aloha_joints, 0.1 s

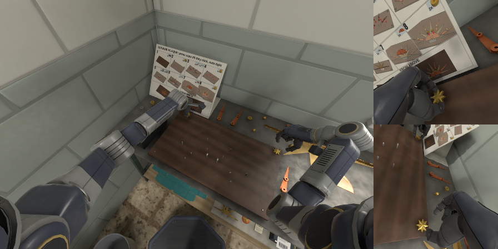R joints 45 27 2 84 35 -99 -67, 444 -425 91, 0 0 -100, 86 51 0, 21, tips 16 22 124, 15 72 125, 6 43 74, -10 40 66, -21 39 60. L joints -2 56 -56 40 28 -49 27, 670 -5 38, -1 1 -100, -97 25 1, 11, tips 15 -28 124, 15 -64 126, 7 -44 67, -10 -40 59, -21 -40 54. Torso joints 628. Base. Head 0 53. Camera 109 -1 681, 60 0 -80, 0 -100 0
[-0.030, 0.976, -0.975, 0.705, 0.486, -0.852, 0.463, 0.11, 0.015, -0.028, 0.124, 0.015, -0.064, 0.126, 0.007, -0.044, 0.067, -0.010, -0.040, 0.059, -0.021, -0.040, 0.054, 0.783, 0.478, 0.033, 1.465, 0.619, -1.736, -1.175, 0.22, 0.016, 0.022, 0.124, 0.015, 0.072, 0.125, 0.006, 0.043, 0.074, -0.010, 0.040, 0.066, -0.021, 0.039, 0.060, 0.628, 0.000, 0.000, 0.000, 0.001, 0.920]

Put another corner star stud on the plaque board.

[0.000, 0.993, -0.964, 0.743, 0.502, -0.892, 0.433, 0.00, 0.015, -0.036, 0.123, 0.016, -0.056, 0.124, 0.007, -0.044, 0.064, -0.010, -0.040, 0.058, -0.021, -0.041, 0.052, 0.782, 0.477, 0.033, 1.465, 0.619, -1.736, -1.175, 0.22, 0.016, 0.022, 0.124, 0.015, 0.072, 0.125, 0.006, 0.044, 0.074, -0.010, 0.040, 0.065, -0.021, 0.039, 0.059, 0.628, 0.000, 0.000, 0.000, 0.001, 0.920]
